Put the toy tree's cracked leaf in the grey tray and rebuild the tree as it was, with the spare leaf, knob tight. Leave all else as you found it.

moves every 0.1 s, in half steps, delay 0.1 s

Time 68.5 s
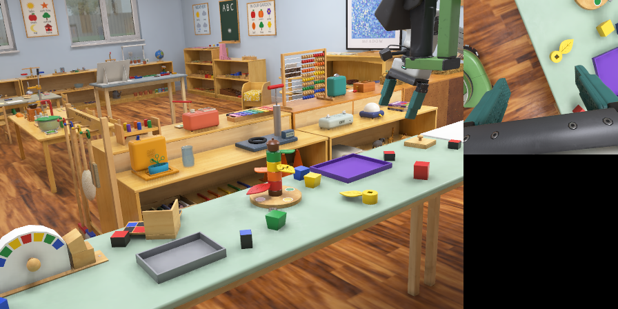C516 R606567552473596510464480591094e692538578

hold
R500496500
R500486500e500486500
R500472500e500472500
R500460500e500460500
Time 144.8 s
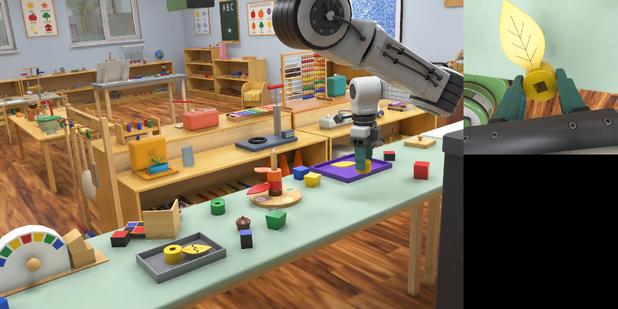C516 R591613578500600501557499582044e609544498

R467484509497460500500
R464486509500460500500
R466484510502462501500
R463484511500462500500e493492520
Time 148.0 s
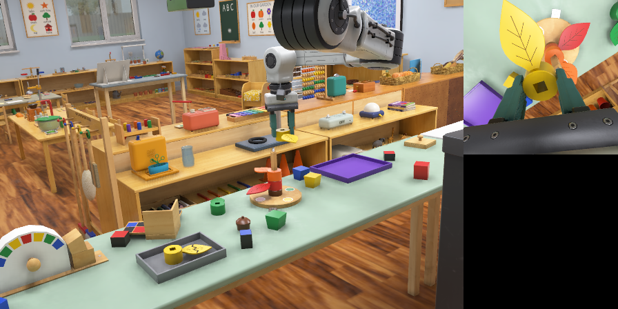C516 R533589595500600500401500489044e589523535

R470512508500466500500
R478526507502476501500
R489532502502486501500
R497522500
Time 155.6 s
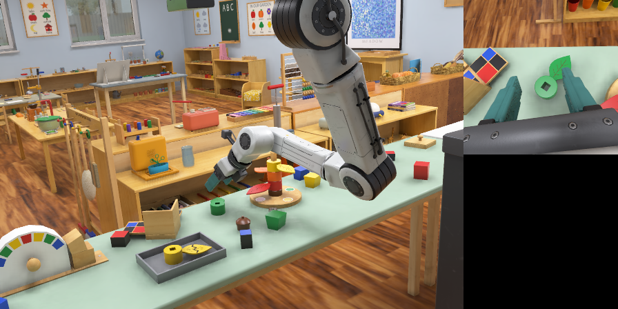C516 R480619576450568553573500568060e567585486

R502508501502510501500
hold
hold
hold
R491512509
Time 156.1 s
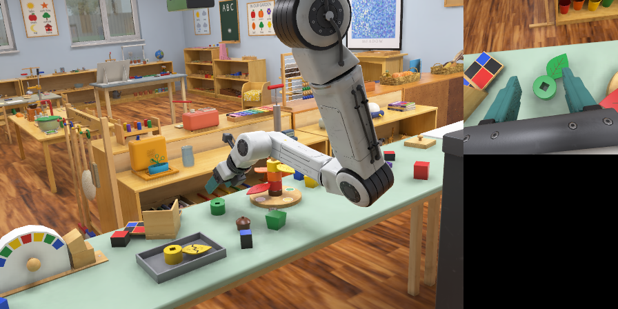C516 R480620576452567557577500564060e565587482

R484526516500502500500
R485536514
R493540507e483506496
R499544502
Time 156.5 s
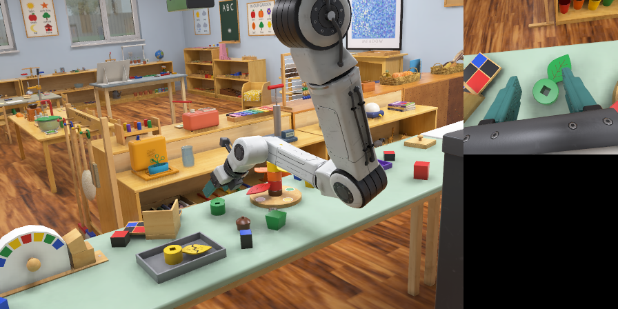C516 R478625579453567557577500563060e561588483

R500544500
R503540500
R500534500
R500520500
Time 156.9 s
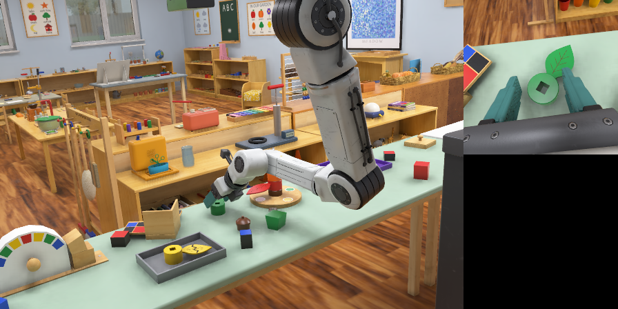C516 R477634579453567557578501563060e560589482

hold
hold
R501500498500500500460
R501500498500500500460
R500498500500500500460
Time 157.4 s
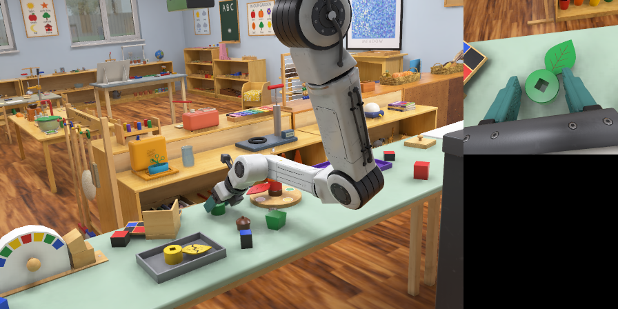C516 R477637579453567557578500563060e560589483

hold
R500500500
R500500500500500500460
R500500500500500500460
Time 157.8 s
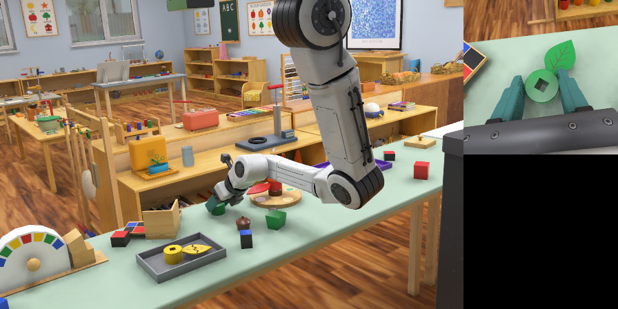C516 R477637579453567557578500563045e560589483

R500500500500500500490
R500500500500500500490
R500500500500500500490
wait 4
R500476500
R502448501
R508418503501504498500
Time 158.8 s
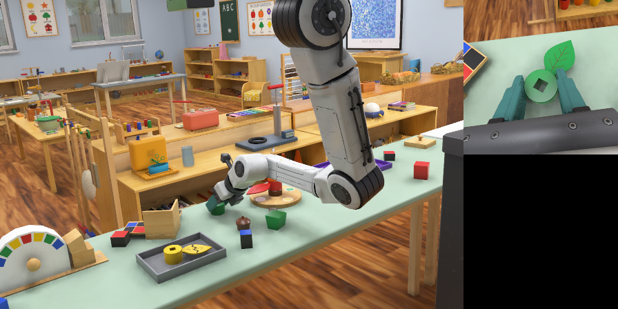C516 R477635579453567557577501563044e560589483

R513402506500508500500e491504491
R530396513500518500500e480508486
R542406520500526500500
R539436517500524500500
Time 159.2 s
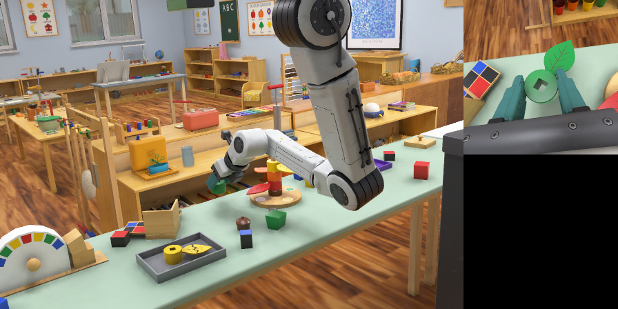C516 R480617580457567560581500558044e559589481

R525466513500516500500
R519482511502512501500
R519484508502512501500
R518486505500512500500e510498507
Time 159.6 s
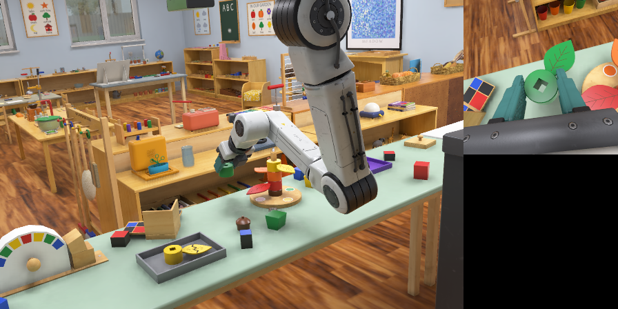C516 R487607583465567565588500547044e556590480

R519490504498510499500e567470547
R519486508500510500500e618434592
R518482510500510500500e629404619
R516482509500510500500e613384628
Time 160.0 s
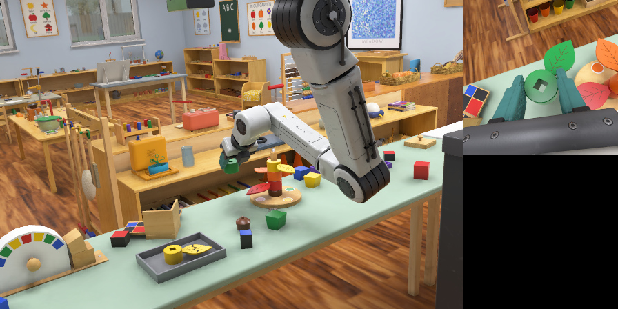C516 R491605585471567568592500539044e568584489

R520486509500512500500e584380617
R522486510500512500500e557388601
R522486510499512502500e533408575
R522486510499512502500e518432551
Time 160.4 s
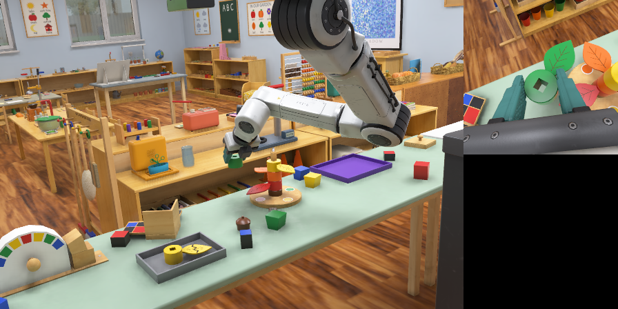C516 R495602587477567571595500532044e586561513

R530482513500518500500e511448537
R546474518500528500500e508460527
R560464525500536500500e507472517
R567460527500538500500e504484508
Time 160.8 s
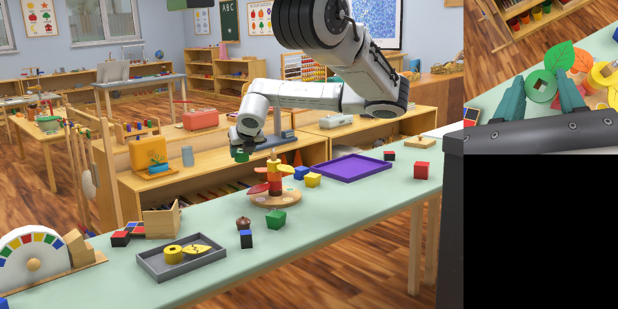C516 R502598590486567573598500519044e589549521

R567462527500540500500e502492504
R568464525500540500500e499494504
R566472524501538498500e499492509
R564482523501538498500e499486512
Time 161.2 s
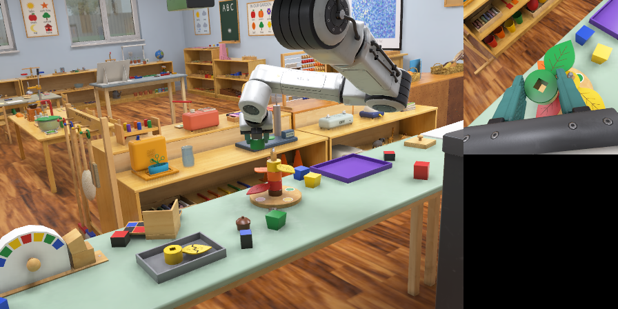C516 R515590595507567574600501491044e590546522

R552500519500532500500e498484513
R532518513500520500500e498482513
R514526505e499486512
R504514501500502500500
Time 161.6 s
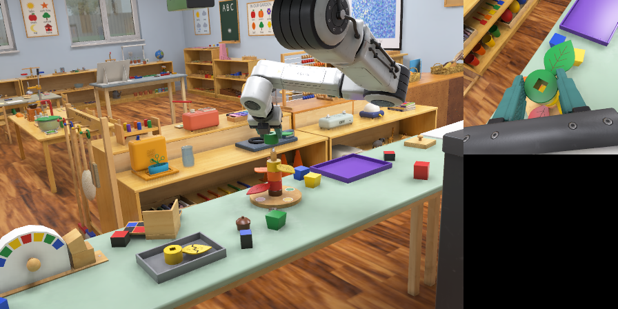C516 R526590599523567571595500469044e590543525

R503504500
hold
hold
R498510499e495494507
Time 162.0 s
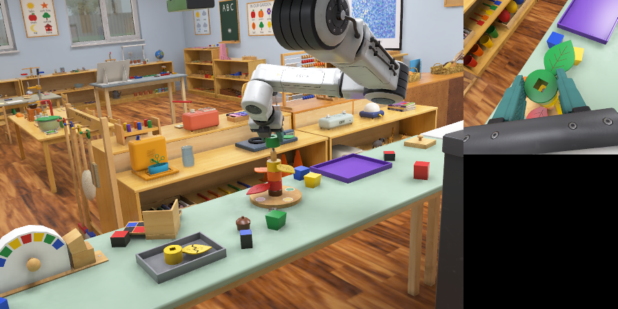C516 R527592599523567570595500468044e590542526

R498522499e495488511
R497528500e494488513
R500528500500500500500e494488513
R500530500e494486513
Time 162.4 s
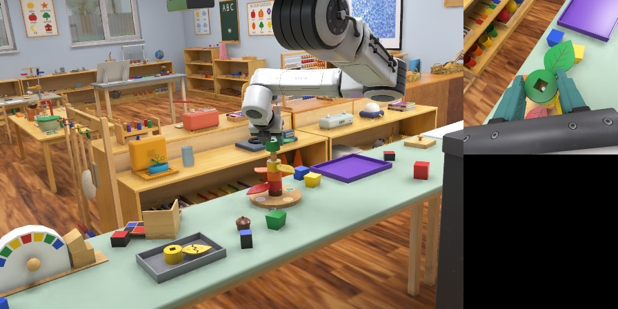C516 R526596600523567571595500468044e589541527

R500532500e492486514
R498530499e491488513
R498524499e492490511
R498512499
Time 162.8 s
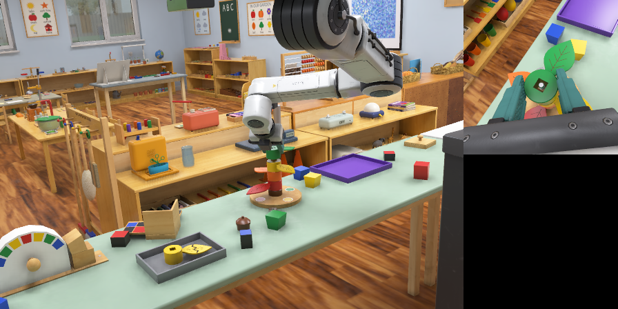C516 R527602600524567571595500468044e588538530

hold
hold
R500500500500500500516
hold
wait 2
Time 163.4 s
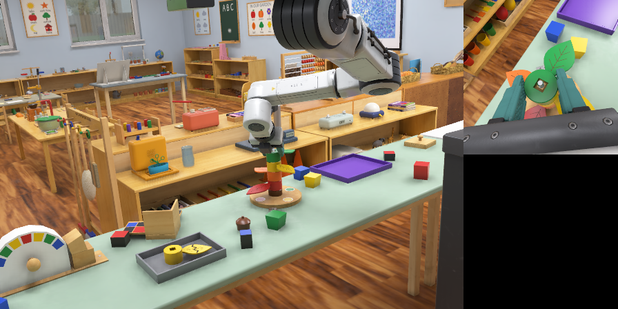C516 R527604600524567571595500468044e587537531

hold
R501498498
hold
hold
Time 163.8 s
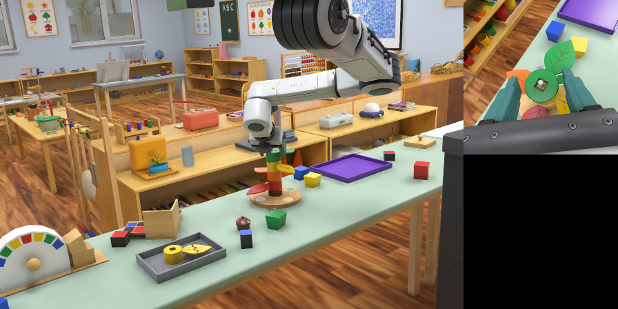C516 R527604599524567571595500468060e587537531

hold
R500474500e499464519
R497450498e504442525
R489438485493492503500e513438516
R479448468485484504500e520454502
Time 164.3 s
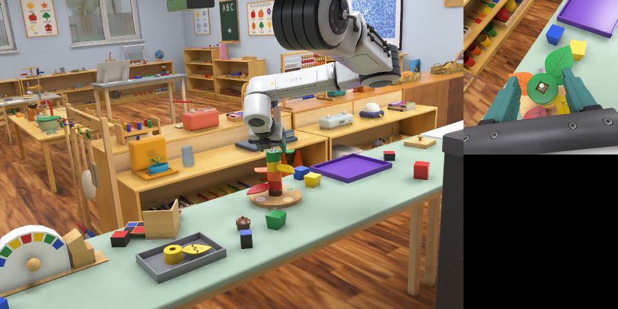C516 R527599599524567571595500468060e588531533

R470474452479478505500
R465506442478474504500
R461526436475470504500
R463534435473470503500
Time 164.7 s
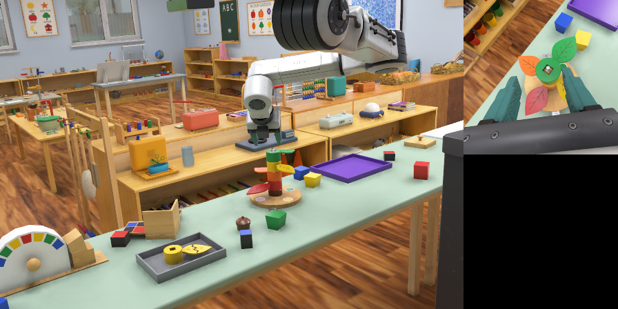C516 R521593590512576564598500482060e592525533

R463536435473470501500
R464536433473470501500
R464536433474470499500
R465536434474470499500
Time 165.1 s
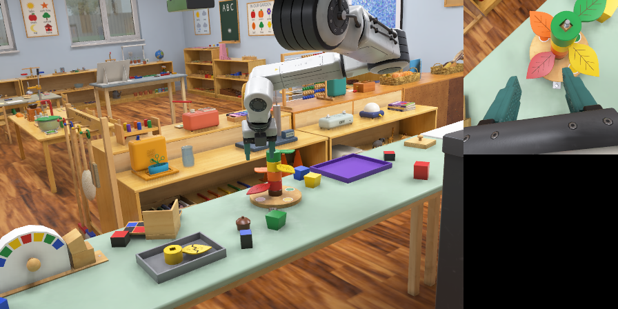C516 R513600577498587549600500504060e592525532

R465536434473470496500e481496516
R465536434475472494500e475502519
R467536435476472493500e474520513
R469538437474470492500e472526512
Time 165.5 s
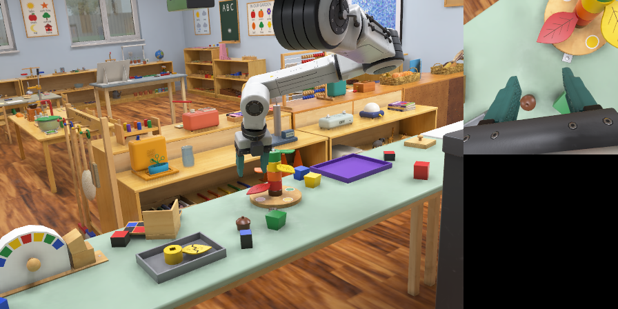C516 R506608563492594532597500525060e588525535

R472538439474470492500
R472540442475470490500
R478546448478472490500
R484548460479474488500
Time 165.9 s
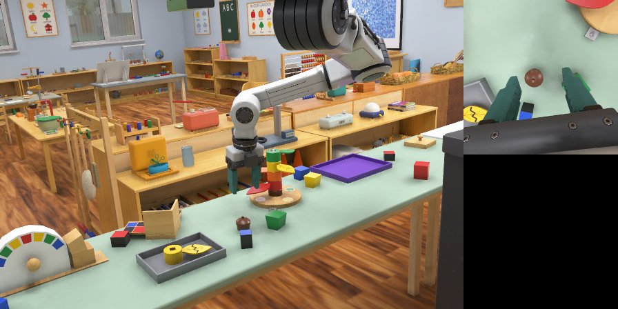C516 R500616550493599513589500545060e581530538

R493542475485480490500
R496532488490486493500
R500518497495492497500
R500506500
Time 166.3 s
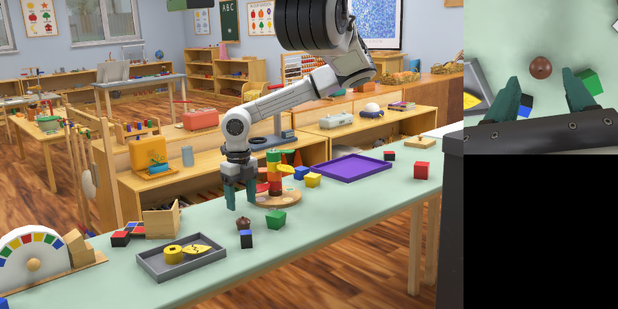C516 R497625544500600501581500558060e574533541

hold
hold
hold
R501514498
R502530497
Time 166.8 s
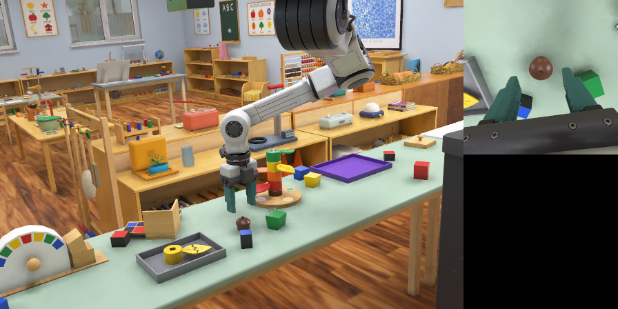C516 R497626544500600500580500559060e573533541

R501540496
R502540497
R501538498
R500538500
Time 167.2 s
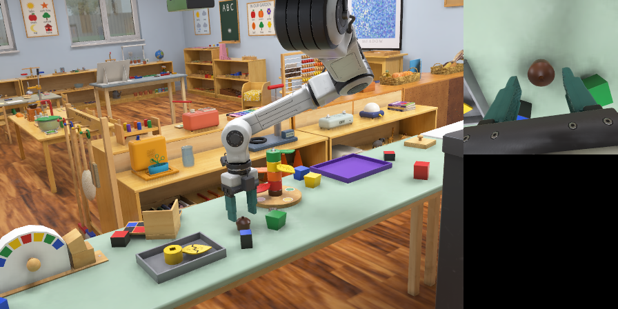C516 R498633544500600500580500559060e572537540

R500534500
R500528500
R500514500
R500504500
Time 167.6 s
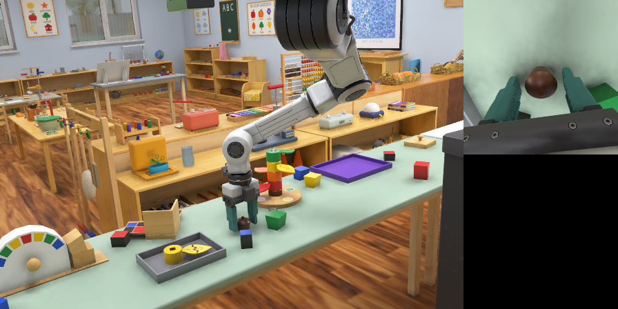C516 R498640544500600500581500559060e570541539

hold
R500500500500500500460
R500498500500500500460
R500498500500500500460
hold
R500500500500500500460
